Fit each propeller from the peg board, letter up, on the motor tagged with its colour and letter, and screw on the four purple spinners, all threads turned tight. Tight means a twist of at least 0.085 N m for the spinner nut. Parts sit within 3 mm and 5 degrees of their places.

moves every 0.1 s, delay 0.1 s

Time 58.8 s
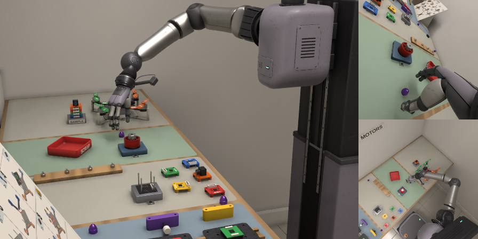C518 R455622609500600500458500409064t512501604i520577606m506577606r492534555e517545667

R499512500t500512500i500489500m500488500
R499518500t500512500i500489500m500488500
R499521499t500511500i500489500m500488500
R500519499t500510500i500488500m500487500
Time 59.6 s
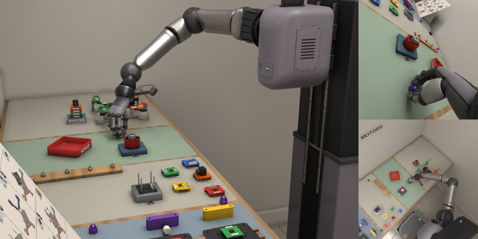C518 R454631609500600500458500409016t513524605i520553606m506553606r492534555e515548665

Rt502523491i498485495m499486494r500500498
Rt504533483i497481492m499481491r500500497
R501497499m499484492
R501488499500498500500t504528487i495485494m500485493r500500498
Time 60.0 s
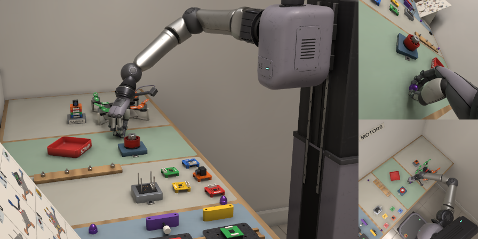C518 R454631609500600500458500409007t512529603i523549605m504547604r492534553e515548665

R501477500500494500500t504521491i494487495m501489495r500500498
R502462504500484500500t505508497i493485495m501499500r500500498
R504451509500474500500t505501500i496486495m502508504r500500498
R506447516500465500500t503497501i496487495m501511505r500500498
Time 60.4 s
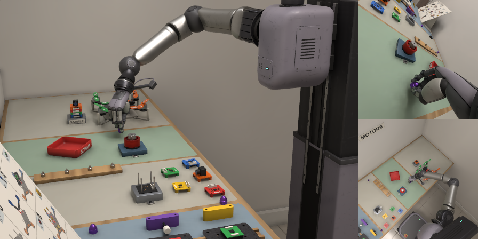C518 R454622610500600500470500405000t513535601i522556607m504537600r492534550e517546667

R508448523500459500500t502496502i497488497m501514507r500501498
R511455530500454500500t501495502i497490497m501513506
R513463537500451500500t499496501i498491498m501509504
R515475542500450500500t498497502i498493498m501515506r500499507
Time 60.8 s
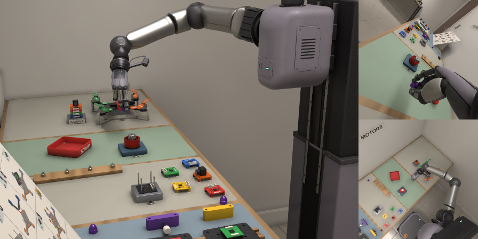C518 R457608617500600500509500400005t514531603i522557607m505538601r492535548e517544667

R515485546500449499500i497491497m501517506
R516493549500450499500i497489497m501519507r500499505
R517497551500450499500i496485496m501519506r500500502
R518501554500452499500i496482496m501519506e497504498
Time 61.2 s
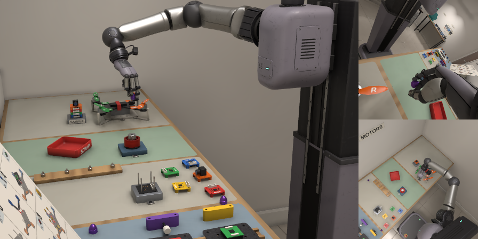C518 R461604632499600500560500420011t512528605i523561607m505543602r492533555e515543665

R519504555500454499500i495480495m502520506
R518512551501461499500i494478494m502521506
R515519543501469499500i494475493m502521506
R510521529501480500500i494473491m503523506
